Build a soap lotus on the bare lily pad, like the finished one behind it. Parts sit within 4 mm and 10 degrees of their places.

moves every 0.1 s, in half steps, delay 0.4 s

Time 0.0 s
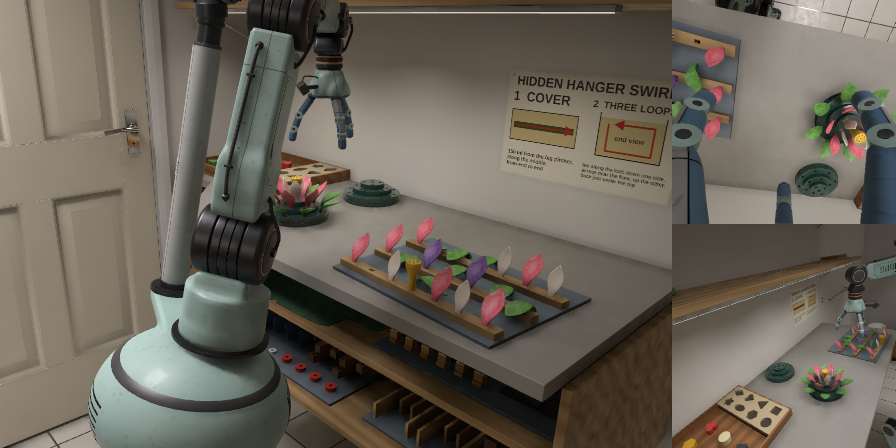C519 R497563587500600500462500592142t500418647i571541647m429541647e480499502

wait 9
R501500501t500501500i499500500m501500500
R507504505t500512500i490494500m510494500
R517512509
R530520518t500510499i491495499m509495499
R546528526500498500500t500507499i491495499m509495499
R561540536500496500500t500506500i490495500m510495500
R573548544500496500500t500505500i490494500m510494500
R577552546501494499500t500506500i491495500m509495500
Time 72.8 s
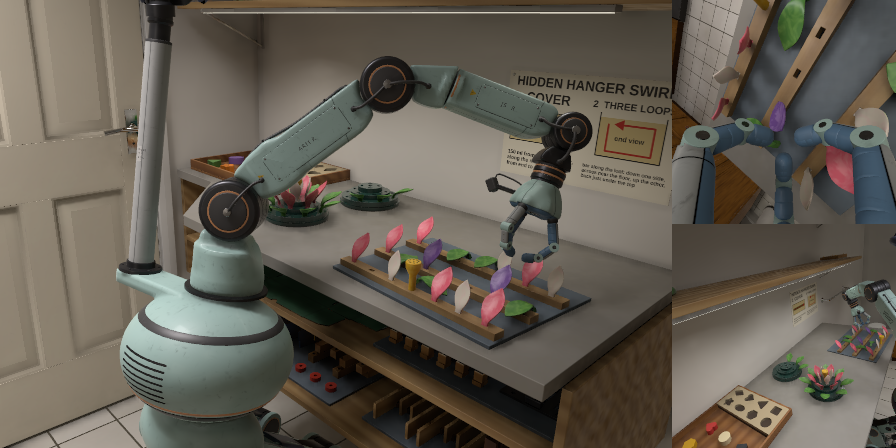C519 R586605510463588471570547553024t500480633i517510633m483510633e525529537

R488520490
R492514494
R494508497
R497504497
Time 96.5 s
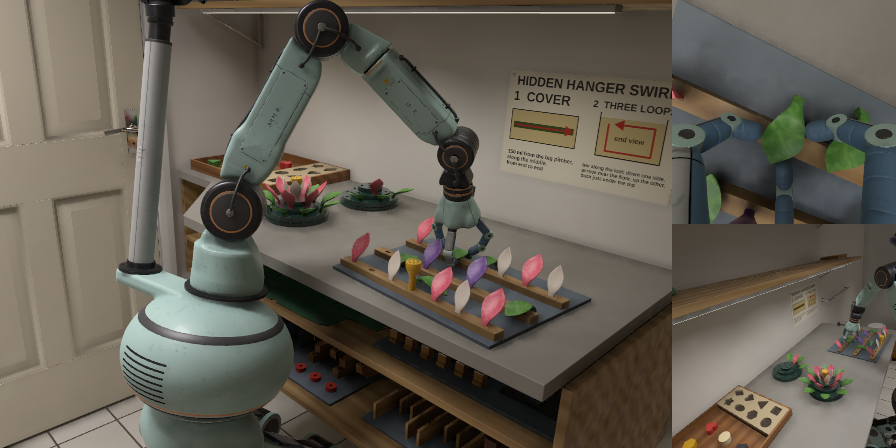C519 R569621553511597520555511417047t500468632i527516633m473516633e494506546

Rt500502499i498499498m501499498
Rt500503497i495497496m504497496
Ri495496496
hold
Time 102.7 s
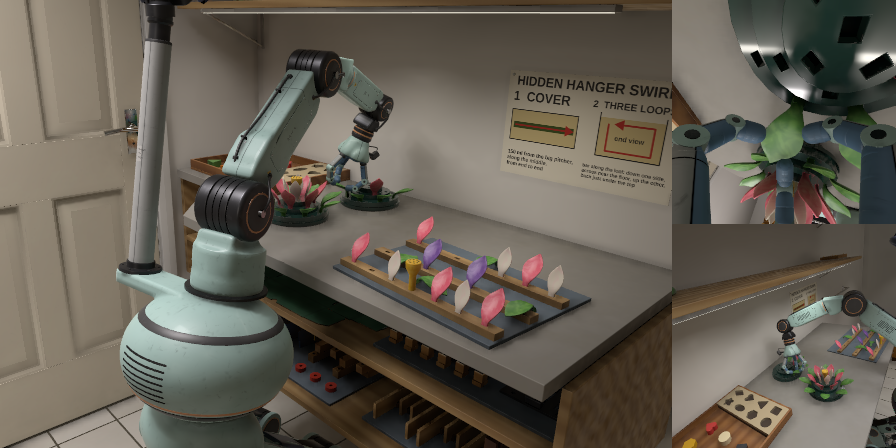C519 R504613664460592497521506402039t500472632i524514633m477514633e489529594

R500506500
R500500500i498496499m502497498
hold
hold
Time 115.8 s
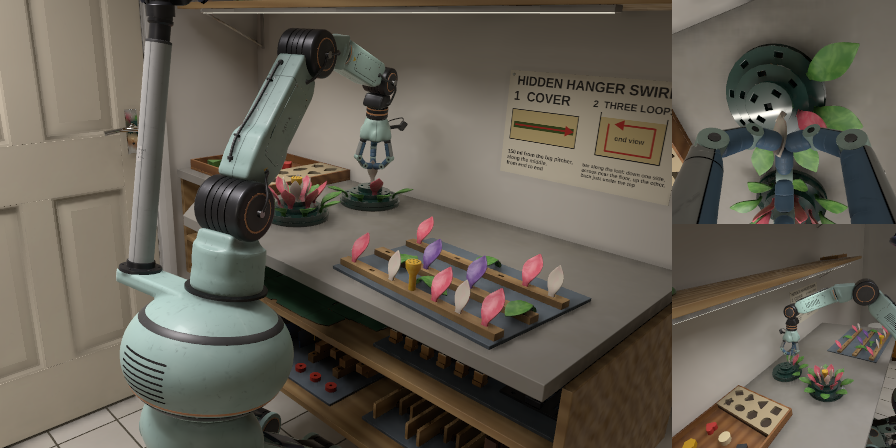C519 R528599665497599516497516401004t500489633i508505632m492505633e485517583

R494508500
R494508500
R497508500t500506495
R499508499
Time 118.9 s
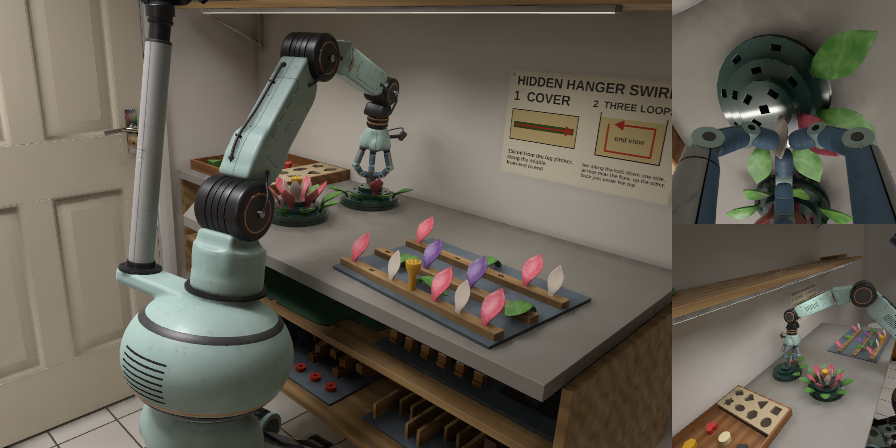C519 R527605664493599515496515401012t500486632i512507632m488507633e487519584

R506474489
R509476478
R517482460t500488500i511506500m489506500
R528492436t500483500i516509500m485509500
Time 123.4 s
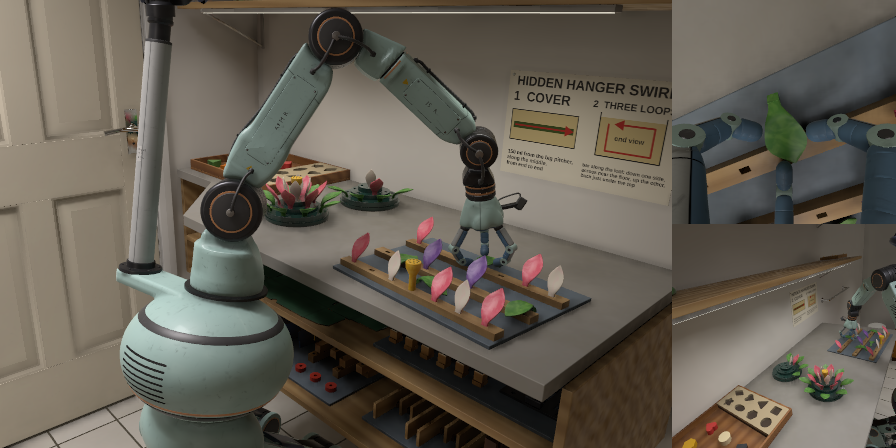C519 R581621544515599506473510404047t500468632i528516632m473516633e500509545

Rt500503497m505498496
Rt500503498m504499497
R500496500t500502499i497497498
R500492500
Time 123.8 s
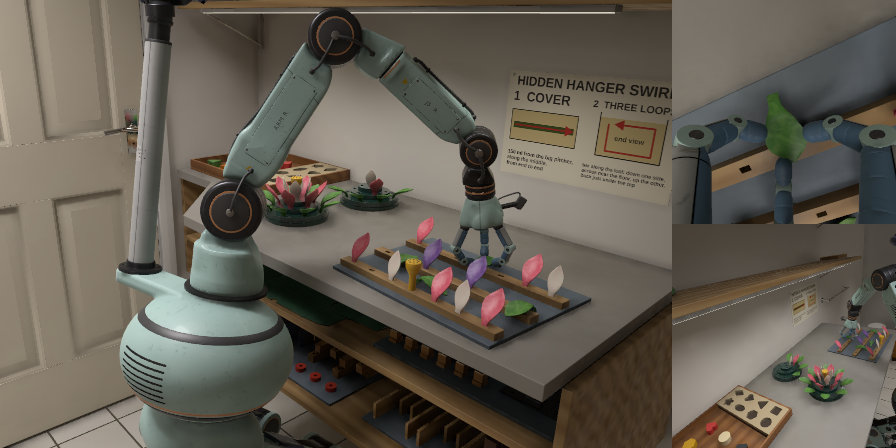C519 R581621544516599506473510404039t500473634i524515634m476513634e500509545

R500484500i496497498
R500478500
R500470500
R501470499
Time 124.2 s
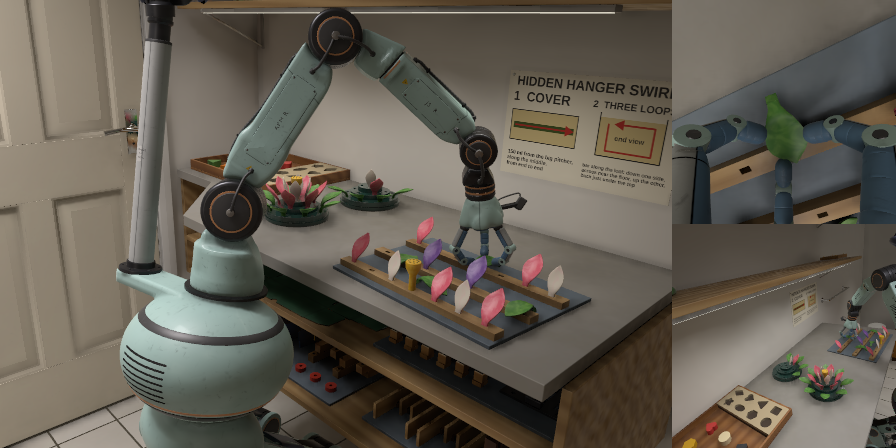C519 R581621544516599505472510404039t500473632i525514632m477513632e500509545

R501480499
Rt500503499
Ri495498498
Rm504499499
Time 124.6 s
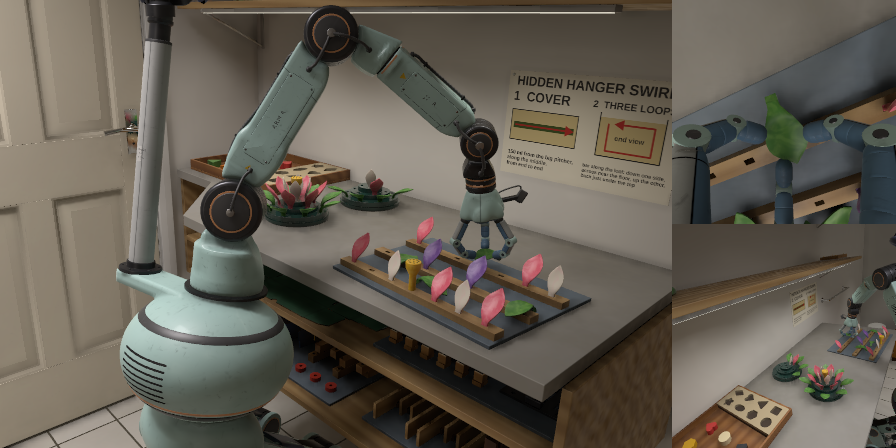C519 R581616544516599505472510404039t500473632i525514632m477513632e498508545

R499498501i495497498
R499488501
R500476503
R498472513500498500500
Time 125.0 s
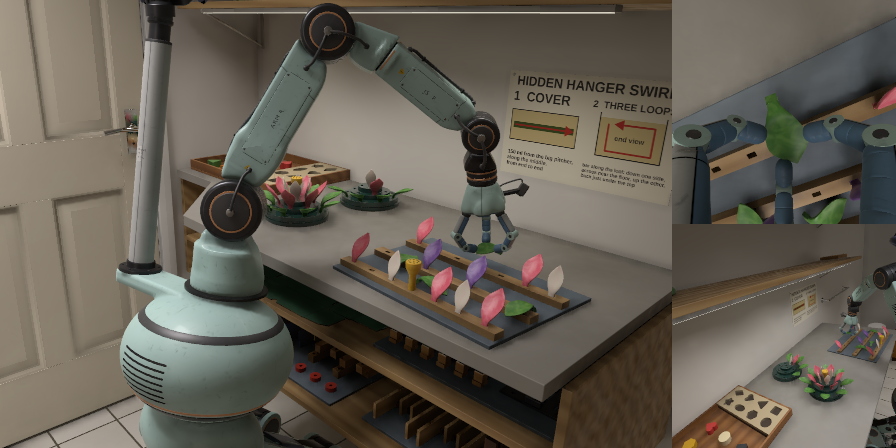C519 R581613543516599505472510404039t500473632i525514632m477513632e497507545

R493472528500496500500
R488476552499488499500m504499498
R483482573497478497500i495497497
R479486590496460496500
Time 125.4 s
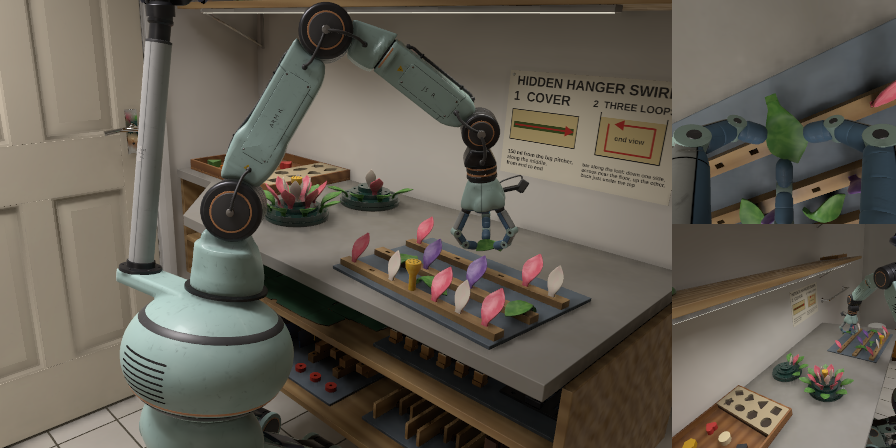C519 R581611544516599505472510404039t500474632i525515633m477514632e495507545

R476488601495444494500
R475492599495436491500
R476492598495432491500
R478494594492430491500
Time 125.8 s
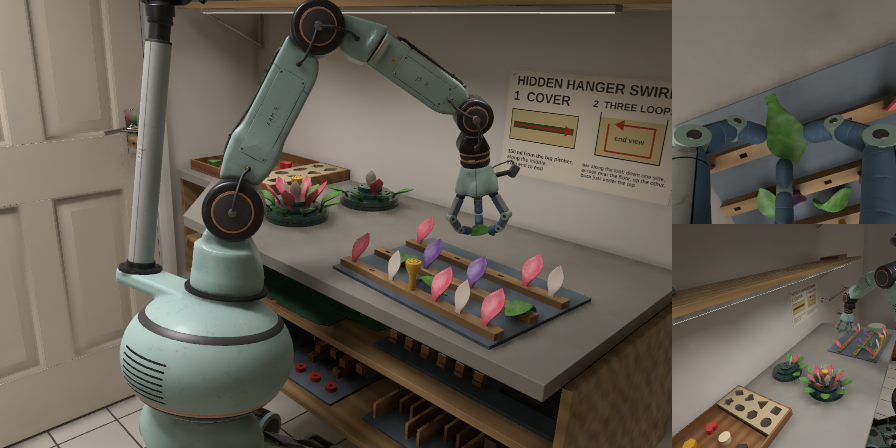C519 R579606554516598506482509402039t500474632i525514633m477514632e491505548

R479496595492430491500
R478494597493432490500
R476494598492432488500
R476496595492432488500
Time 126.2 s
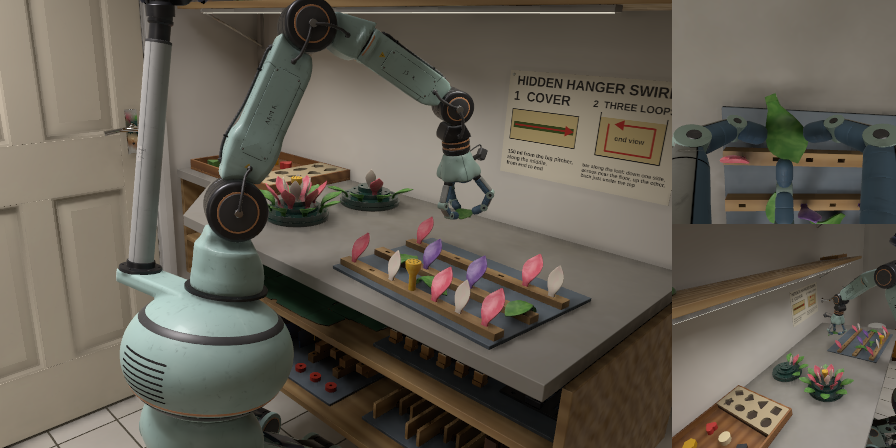C519 R574603576519598509528503404039t500474632i525514632m477514632e486504552

R479498595491432487500
R479498595491432487500
R476496595491432487500
R476496595489432485500
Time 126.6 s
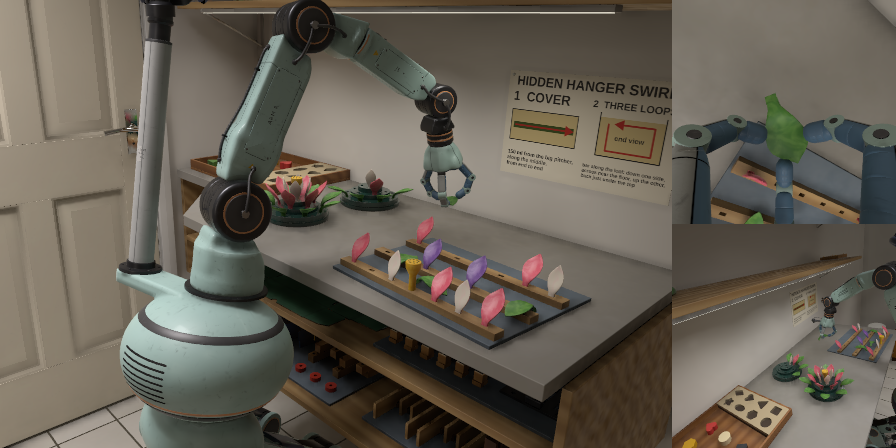C519 R569602597521597512572493431039t500474632i525514632m477514632e484504557

R478498594489434485500
R479498595489434485500
R479500595488434484500t500502499i494497497m503500499
R478500597488434484500
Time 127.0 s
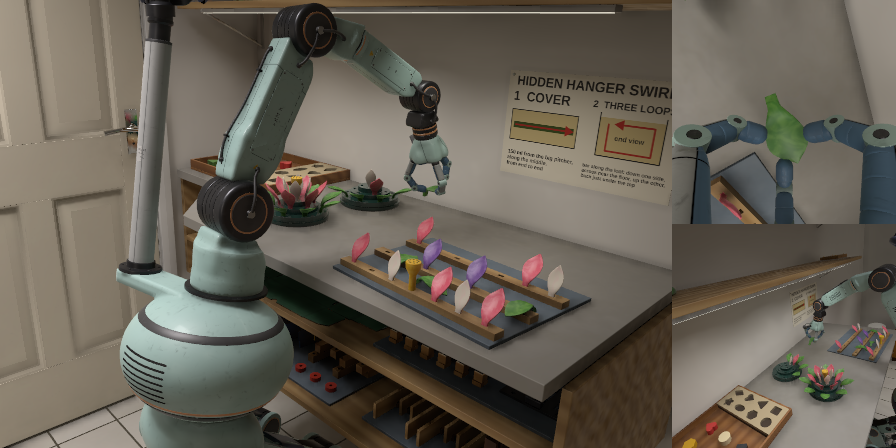C519 R564602619523596516595481477039t500474632i525514632m477514632e485506562

R476500595488434484500
R476500595488434481500
R478500597488438481500
R476504601489448485500
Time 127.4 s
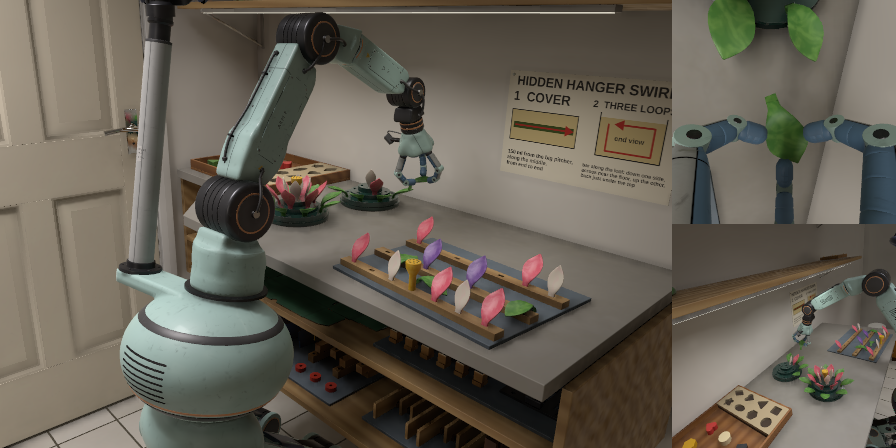C519 R560601640526595519591470529039t500473632i525515632m477514632e486510570

R476508598492462488500
R483512579496476493500
R488514555500488497500
R493522531
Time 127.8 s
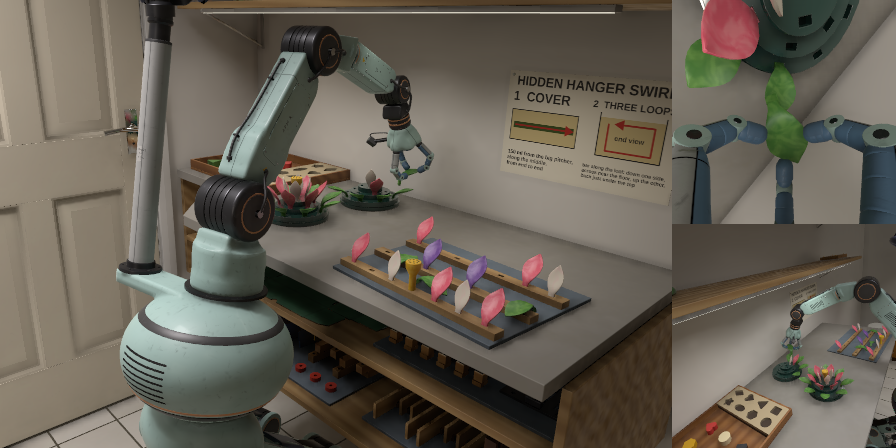C519 R555601661528593522561465571039t500474632i525515632m477514632e488517580

R496528517
R500524506
R500516500
R500508500
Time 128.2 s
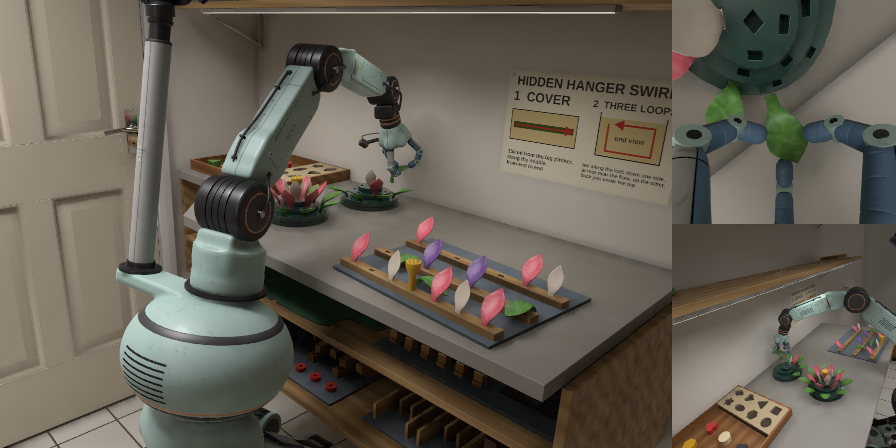C519 R550604680528593524543465583039t500474632i525515632m477514632e489527592

hold
hold
hold
R501502499499500499500
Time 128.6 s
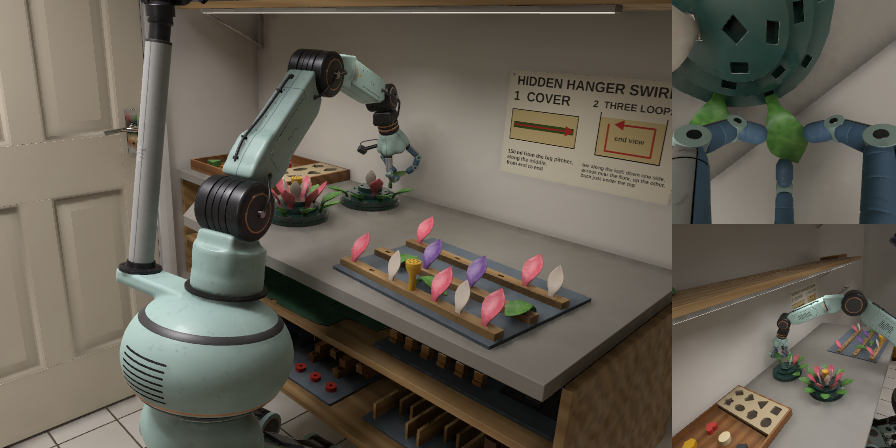C519 R550608681528593524543465583039t500474632i525515632m477514632e490528593

R504506499
R504508499499502501500
R506510497
R506508500
R504508502
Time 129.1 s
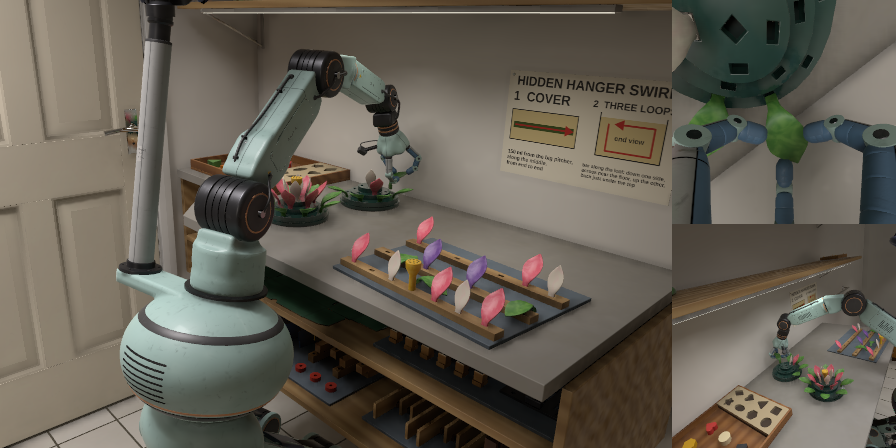C519 R550609681529593524543465583039t500474632i525515632m477514632e490529593

R504506502
R503506500499500499500
R500508500
R497510500
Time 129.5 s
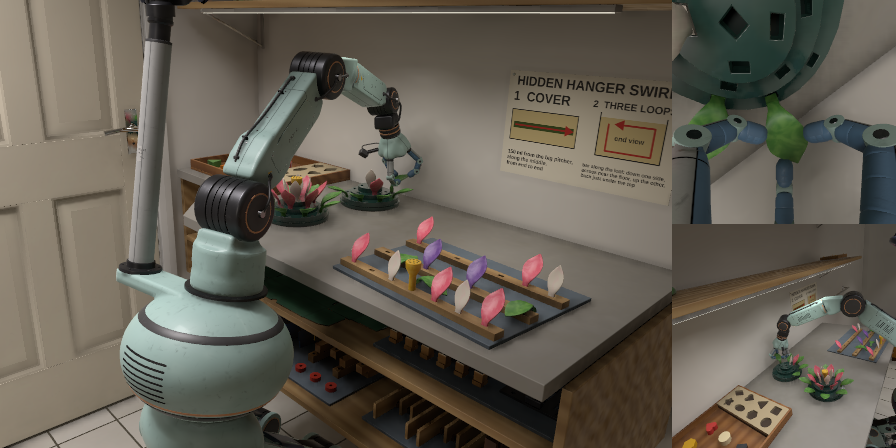C519 R551611681528593523544466583039t500474632i525515632m477514632e491530594

R499510499
R500510500
R500510500
R500510500
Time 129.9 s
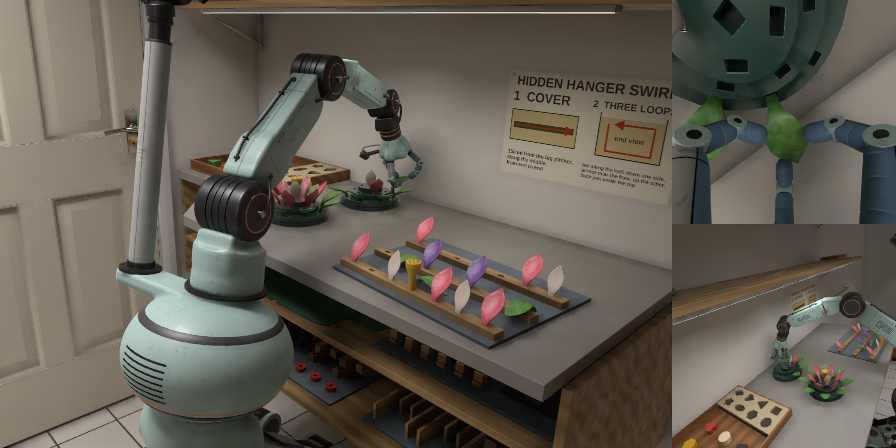C519 R552612681529593523544466583039t500474632i525515632m477514633e491531594

R500510500
R500508500
R500500500
Ri494496497m506499498
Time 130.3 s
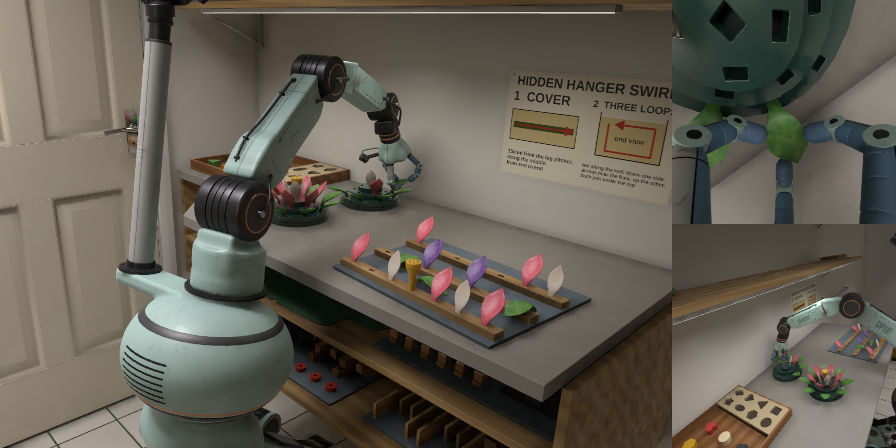C519 R552615681529593523544466583039t500474632i525515632m477514633e491531595

hold
hold
hold
hold
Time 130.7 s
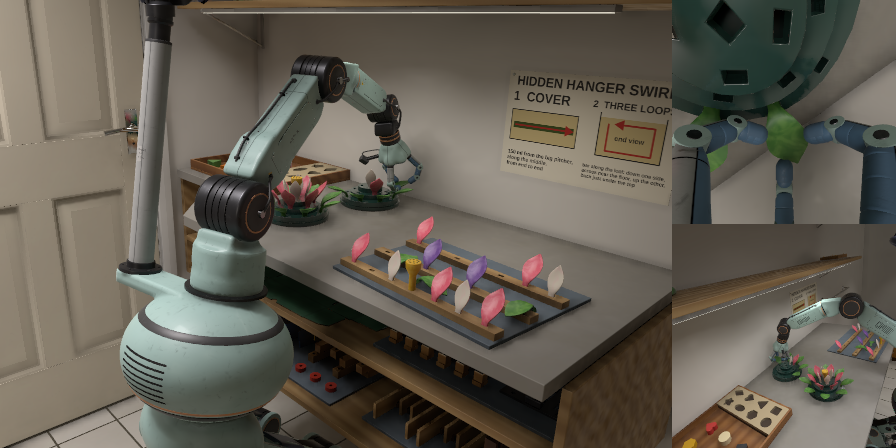C519 R552616681529593523544466583039t500474632i525515632m477514633e491532595

Rm505499498
R499500501t500501500i497499499m502500499
Rt500499500i501500500m499500500
R499500501t500497500i502501500m498501500
R497496500t500495500i504502503m496502500
R497492500i502501501
R496484496t500497501
R495480494i500500499
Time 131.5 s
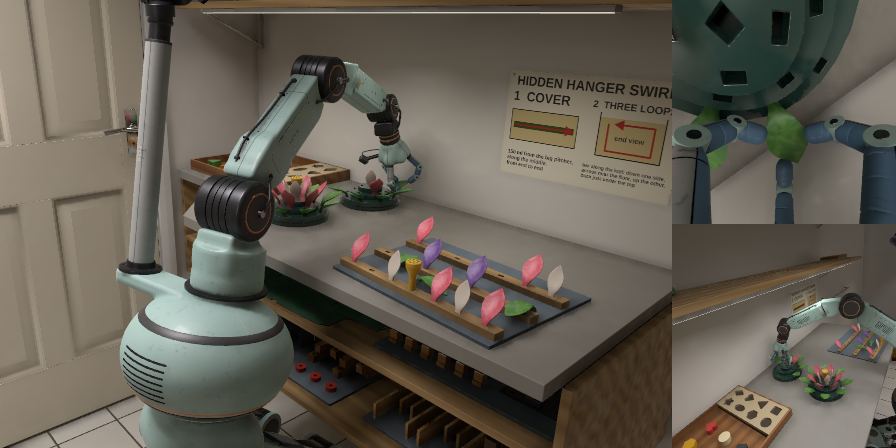C519 R552615681529593523544466583040t500473632i525515632m476514633e491532595

R493476493
R492472488i501500500m499500500
R494472476501502501500
R499476460501504501500i500499500m500499500
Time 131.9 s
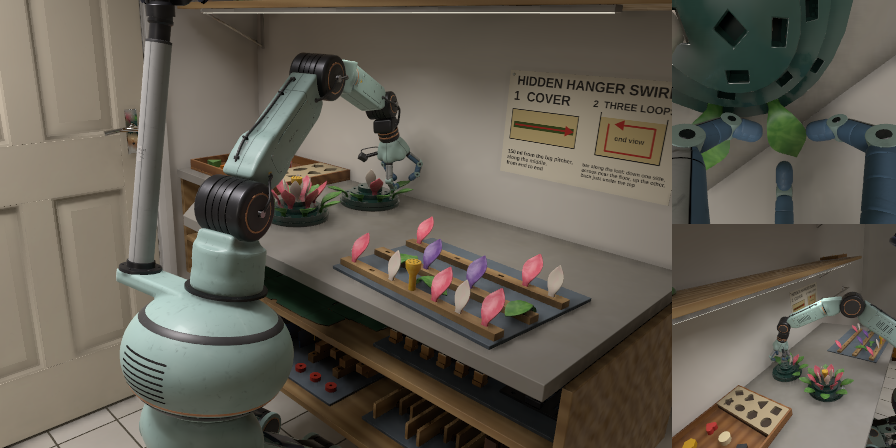C519 R551613680529593523544466583048t500468633i527516633m473516633e490530594

R507480437503508503500
R513482414504514504500m501500500
R519482393505524509500
R519484382508532512500
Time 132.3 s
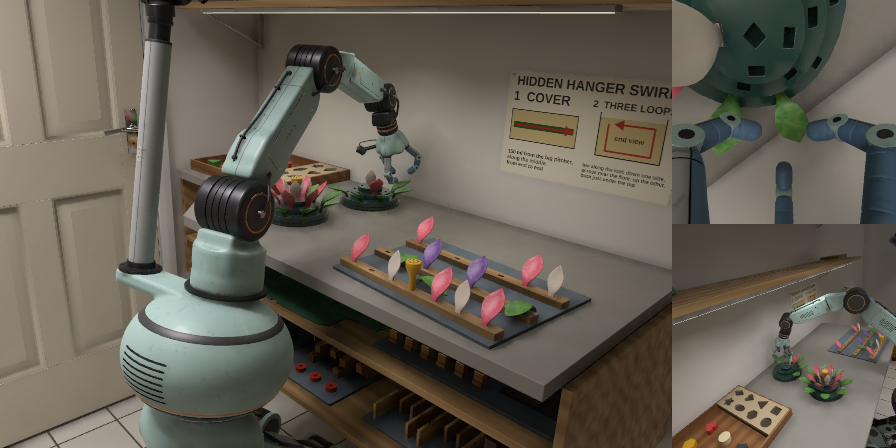C519 R550607675529593523545465582049t500468633i528516633m472516633e488524589

R519488379509538513500
R522490376511542515500
R522492376509542516500
R523492378508540514500
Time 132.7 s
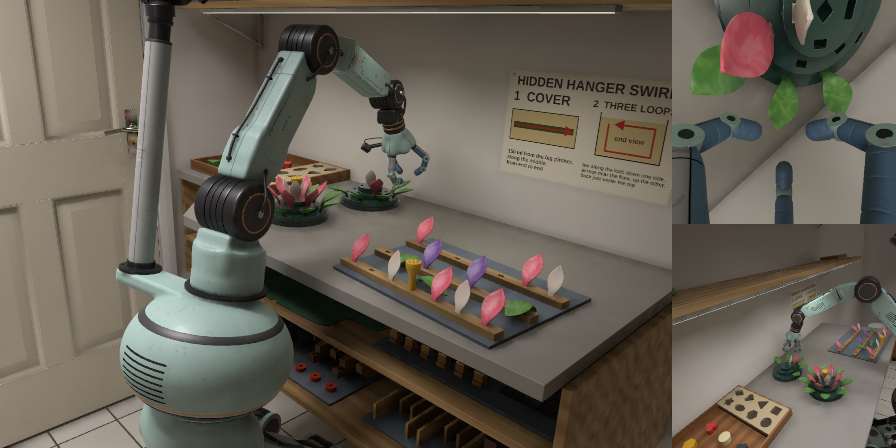C519 R552603657528593523557464574048t500468633i528516633m473516633e486515579

R522494379508540514500
R522496379508542514500
R522496379507542513500
R522498379507540513500
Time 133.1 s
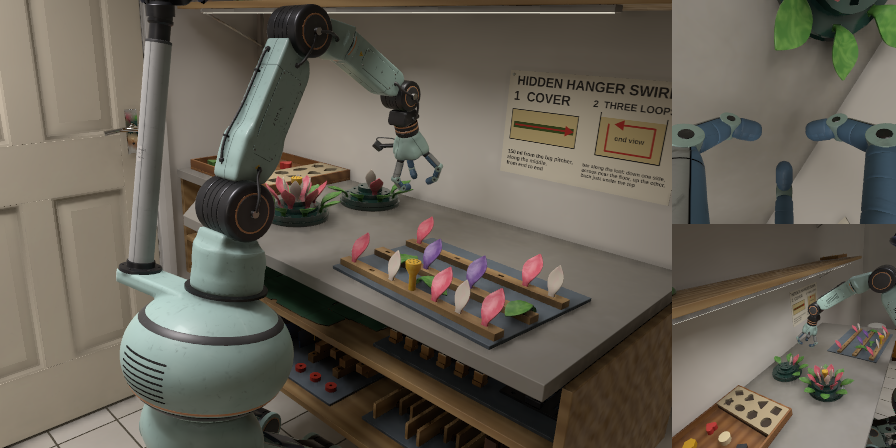C519 R557601630525594523580467549048t500468633i528516633m473516633e482506564

R522498379507540513500
R522500379507542513500
R522500379507542513500
R522500382507540513500
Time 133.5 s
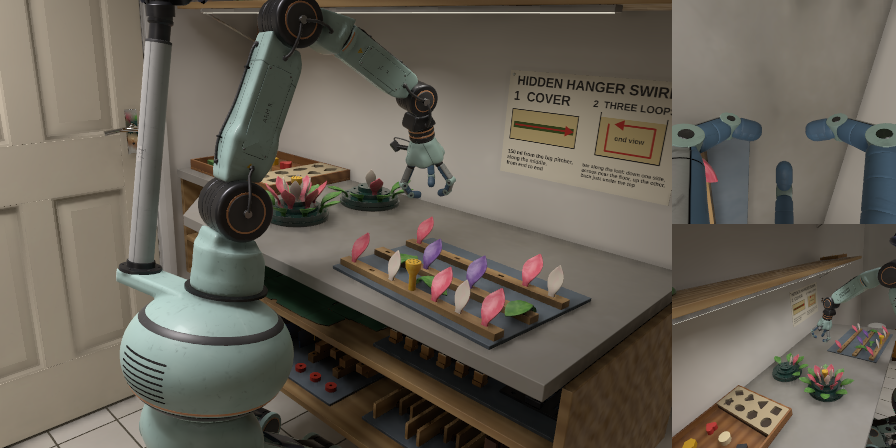C519 R561600603522595522594473520048t500468633i528516633m473516633e478502555

R521502381507540513500
R522504379507542513500
R523504381505542514500
R522504379504542513500
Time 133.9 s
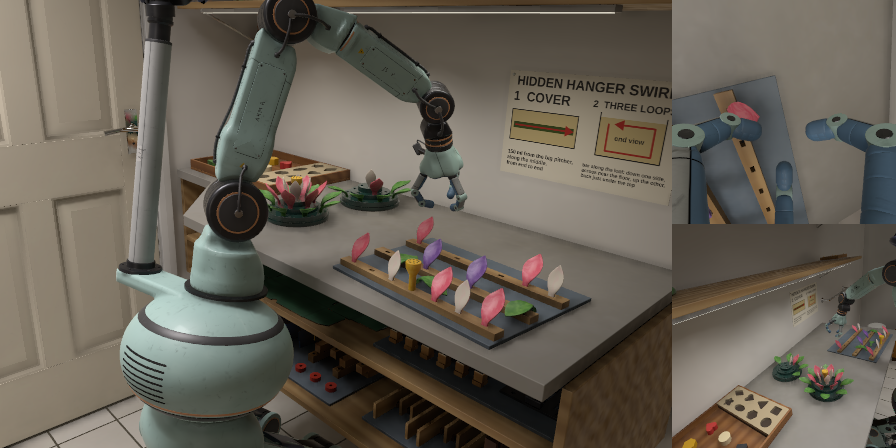C519 R566600576520595522598483488048t500468633i528516633m473516633e477500550

R522504379504542513500
R523506378504542513500
R525510376504542513500
R523510378504542513500
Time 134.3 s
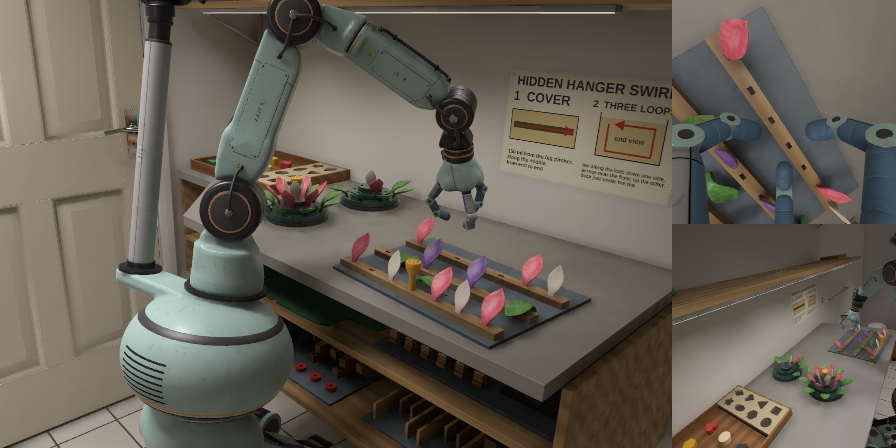C519 R570601549517596522590494457048t500468633i528516633m473516633e482501545

R523510378504540513500
R522512379502538511500
R520516386502532509500
R520516397501522507500
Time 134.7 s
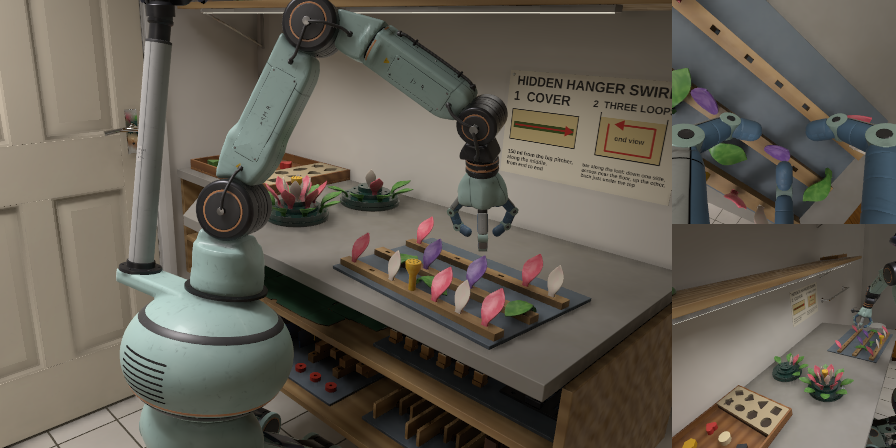C519 R576602519514597522569506428048t500468633i528516633m473516633e494505535

R516516420500512503500
R512518445499506501500
R508524471
R506526489
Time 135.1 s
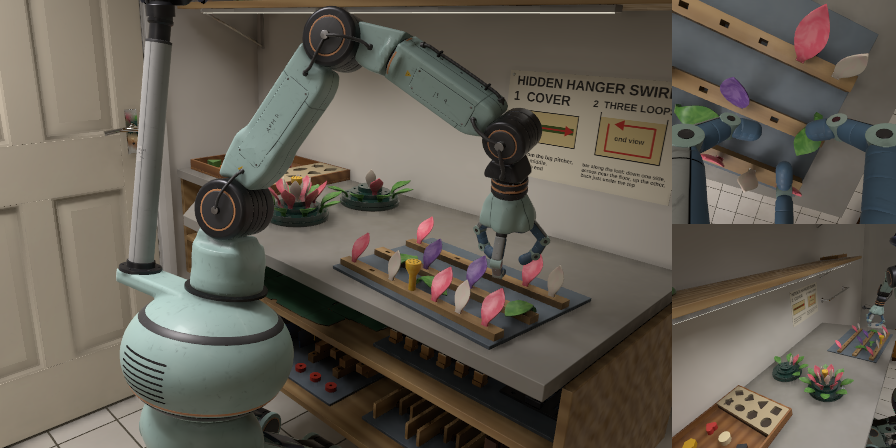C519 R579605497512597521551513415048t500468633i528516633m473516633e502509526

R506522497
R503514500
R500508503
hold
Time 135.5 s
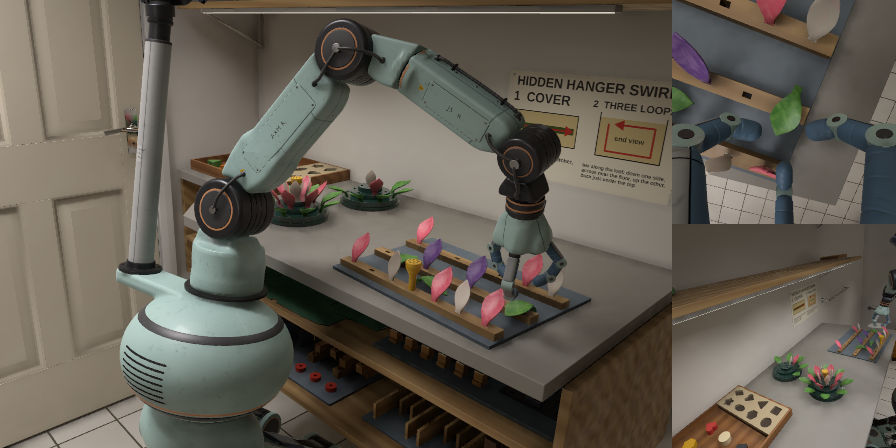C519 R582610486511597521547513413048t500468633i528516633m473516633e507514518

R500500500
hold
R500502500
R503514506499498496500
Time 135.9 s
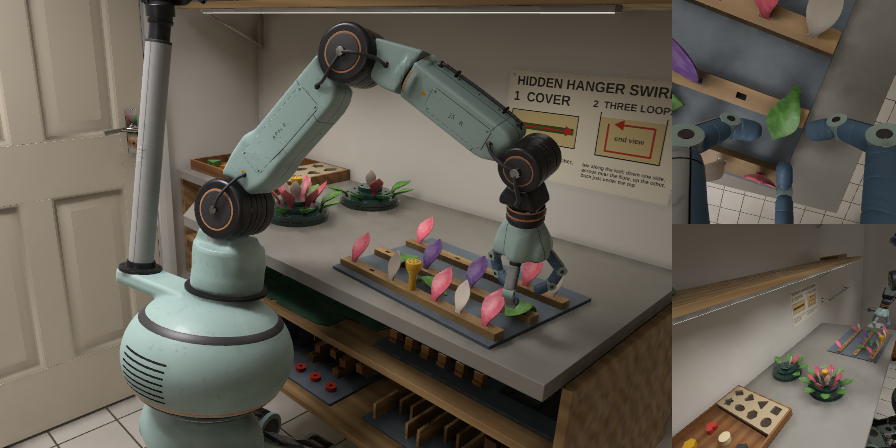C519 R582612486511597521547513413048t500468633i528516633m473516633e509515517

R507528510498496491500
R505530509
R503526506
R503522506499500499500
R504518504
R503512503
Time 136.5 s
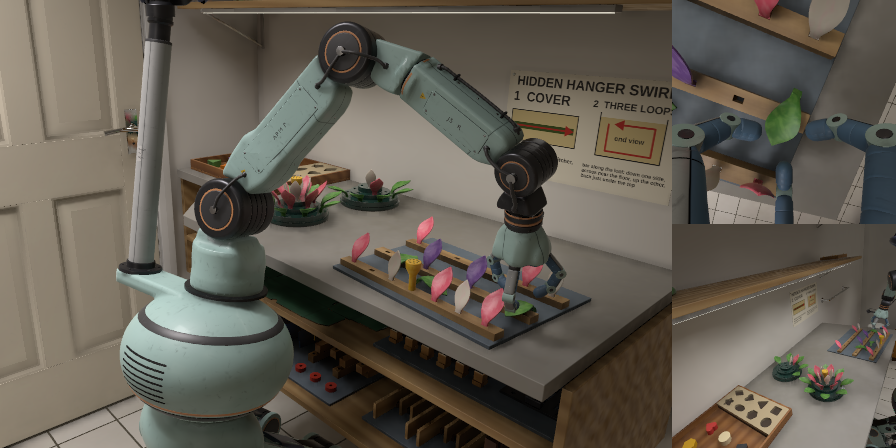C519 R583615487514597520549511414048t500468633i528516633m473516633e509515518

R501508501
hold
hold
Rt500505500i495498500m505497500
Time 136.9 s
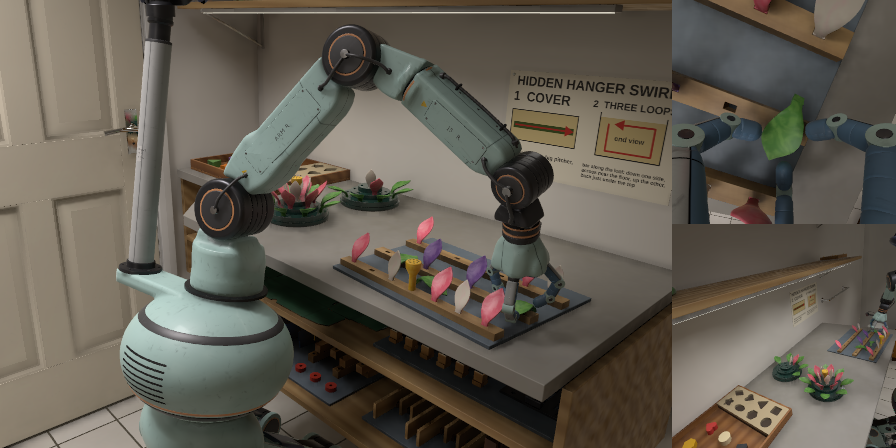C519 R584621488515597519549509414048t500468633i528516633m473516633e511517518

Rt500511500i490495500m510494500
Ri493496500m506496500
Rt500503499i499499499m501499499
Rt500504496i496497495m504497496
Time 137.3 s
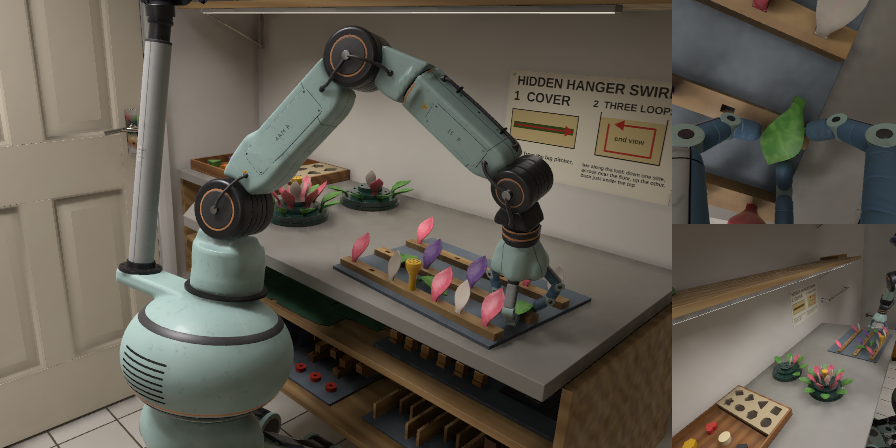C519 R584621489515597519549509414047t500468633i527515633m473516633e511517518

Rt500504496i495496495m505496496
Ri495496497m505497497
R500498500m504497498
R500492500i497497499m503498498
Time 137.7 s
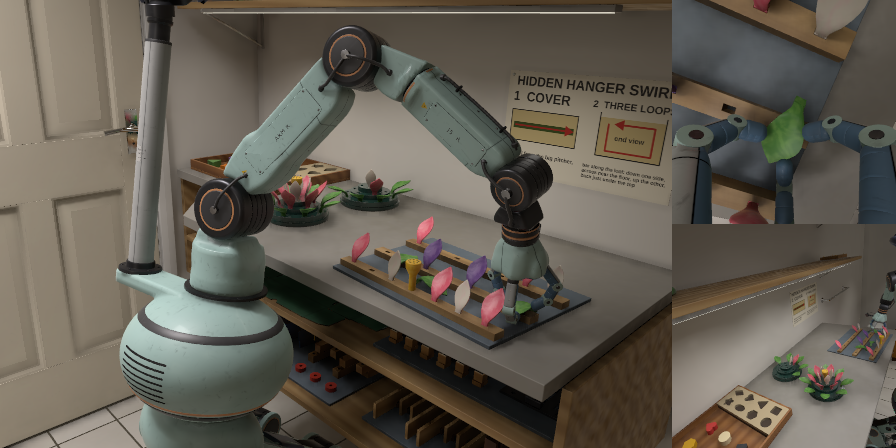C519 R584621489515597519549509414039t500473634i524515634m476514634e511517518

R500484500
R500476500
R500470500
R500470500
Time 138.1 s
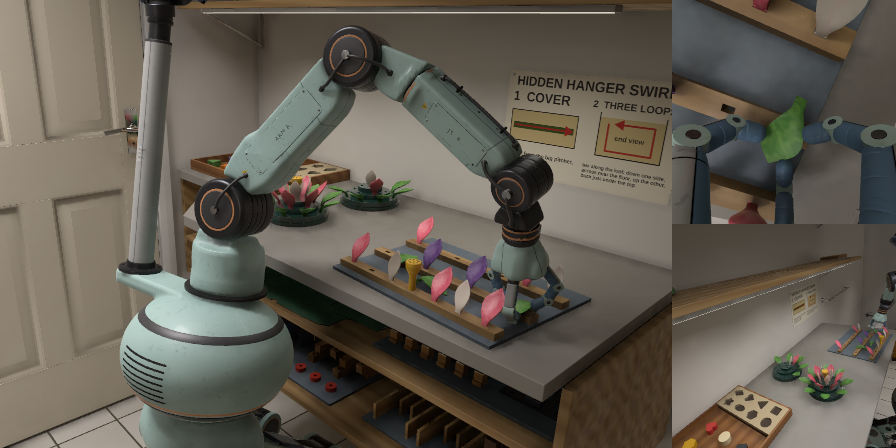C519 R584621489515597519549509414039t500472633i524514632m477514632e511517518

R500480500
hold
hold
hold
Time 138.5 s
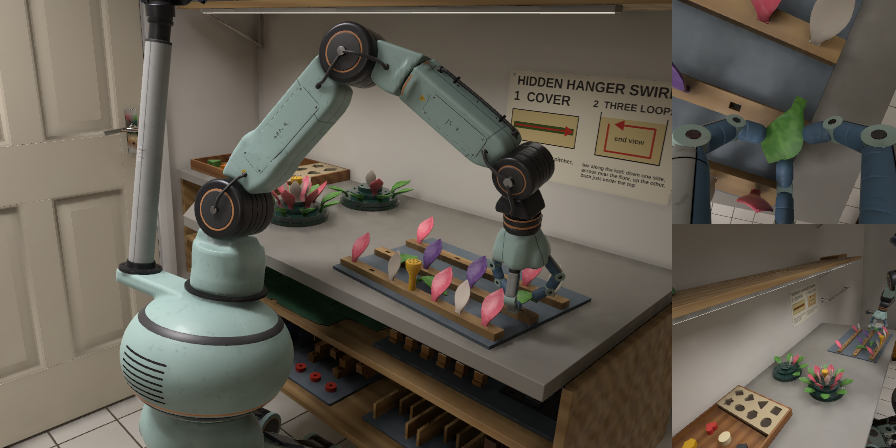C519 R584615489515597519549509414039t500472633i524514632m477514632e509515519

R500488500
R498474504
R496468517500498500500
R493466531500496500500
R488466555499490499500
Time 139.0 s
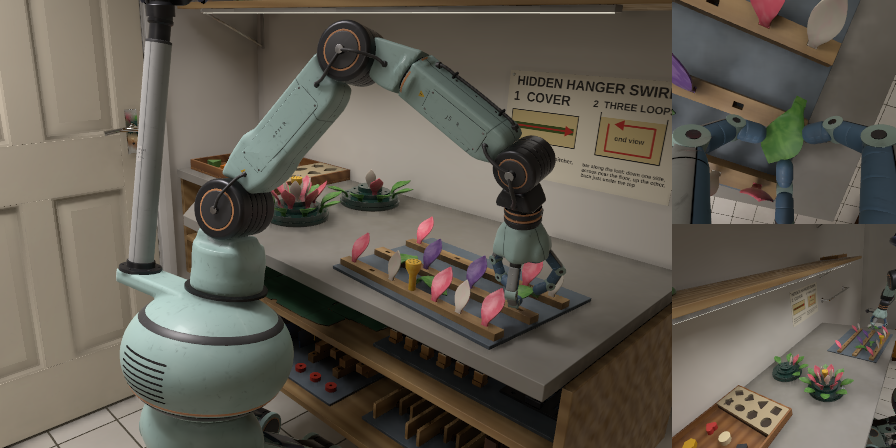C519 R584614489515597519549509414039t500472633i524514632m477514632e508515519

R483468576499480496500
R478468591496466493500
R475468602495452488500
R474470605493444487500
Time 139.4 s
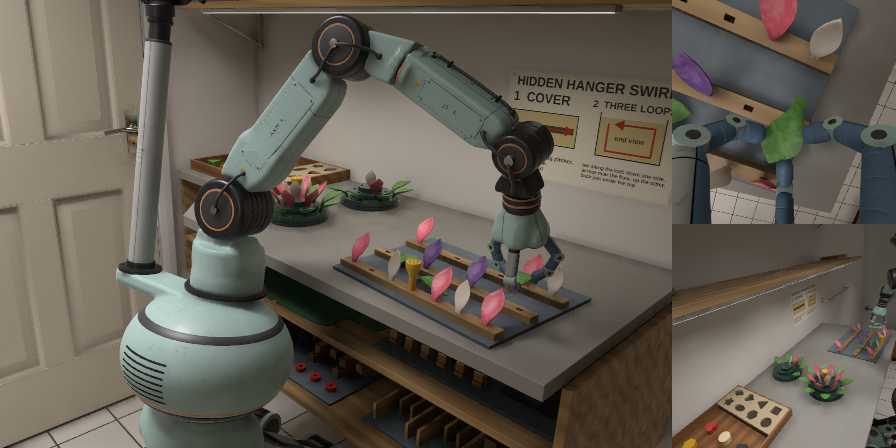C519 R583606493515597519551509415039t500472633i524514632m477514632e503511524

R474474605492442486500t500505497i496496498m503496498
R476476607492442486500
R474478608492442486500
R476480607492440486500
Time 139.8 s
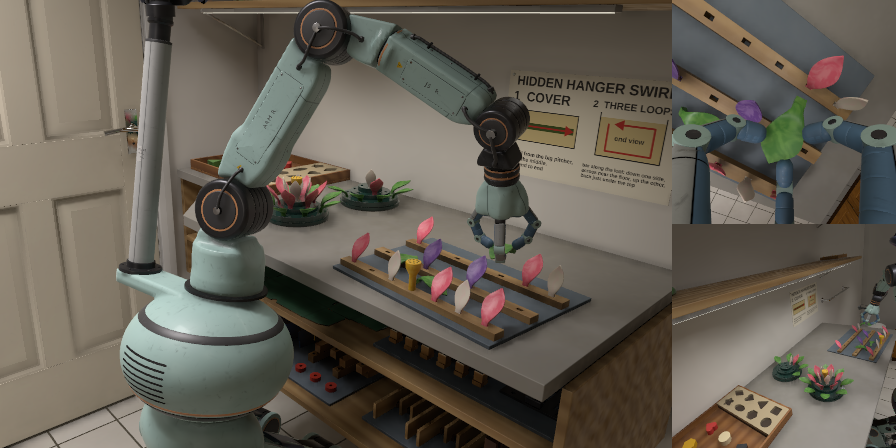C519 R578600514516597520574501433039t500472633i524514632m477514632e493504535

R474484605491442487500i497496498
R476486607491442487500
R474486605492442486500
R476486607492442486500
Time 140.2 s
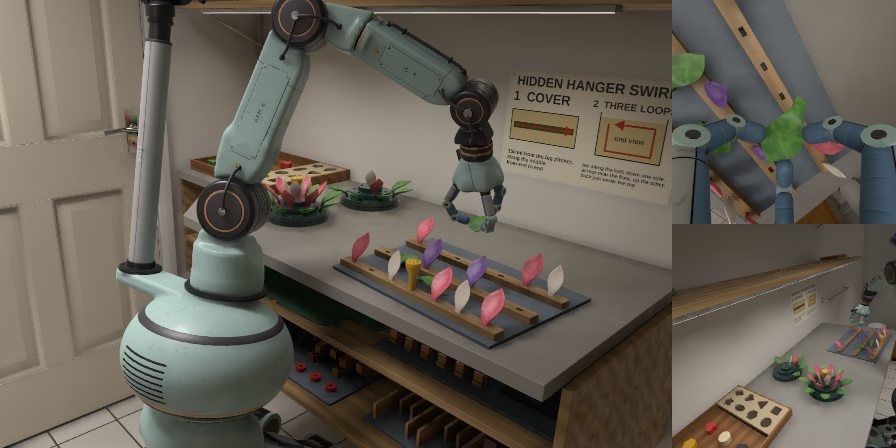C519 R573595535518596520594489466039t500472633i524514632m477514632e484501542

R474490605492444486500
R476492604492444486500
R476494607491442484500m503497499
R476494607491444484500i497495499
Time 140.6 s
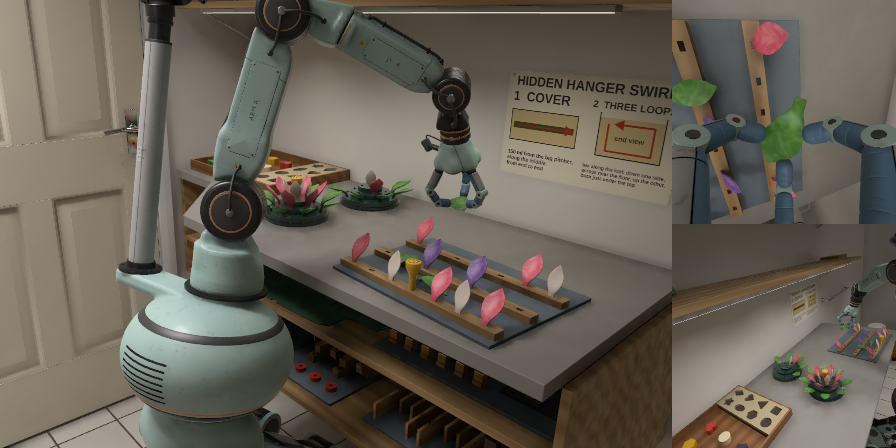C519 R568592558520596521597478511039t500472633i524514632m477514632e475499546

R474496608489442485500
R476498607489442485500
R476500607491442484500m503497498
R474500605491444484500
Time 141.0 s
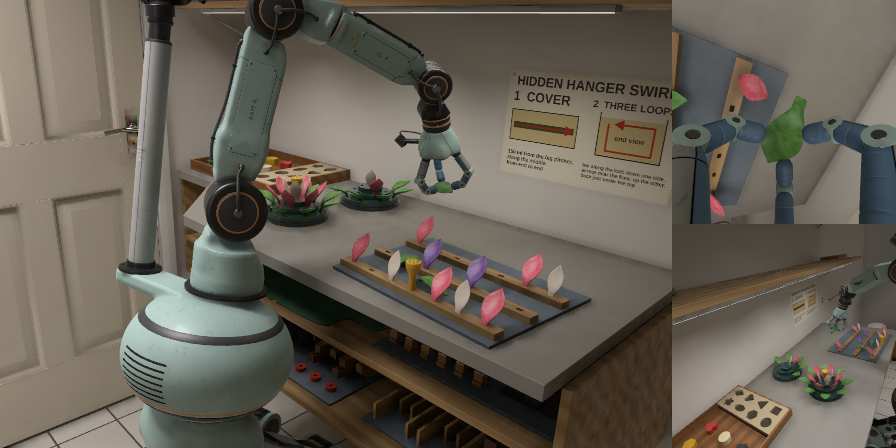C519 R562590585521595522576469557039t500472633i524514632m477514632e470498549

R474502605489444483500
R476504607489444483500
R476506609488444484500
R476508607488444484500
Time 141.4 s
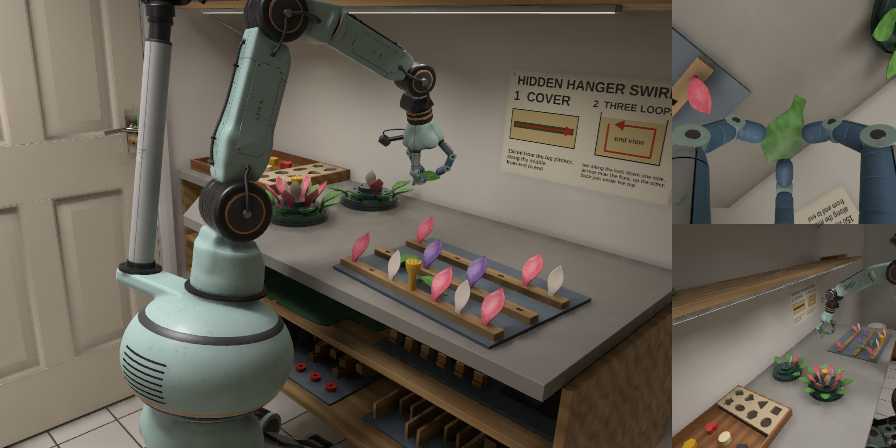C519 R557589606522595523546469583039t500472633i524514633m477514633e472499551

R476510607488444484500
R474512608489442483500
R474514608488442481500
R474516605488444481500
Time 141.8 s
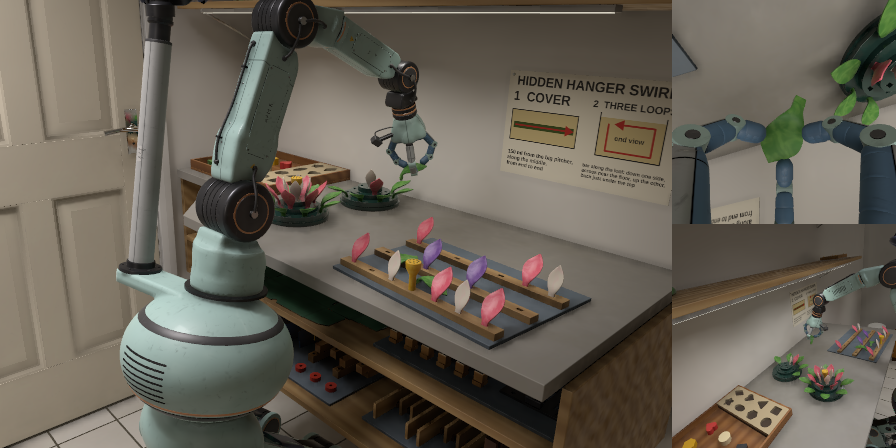C519 R552590629524594524503475597039t500472633i524514633m477514633e476502559

R476518607487444482500
R474520605488446484500
R476524607488448484500
R476526604489458485500
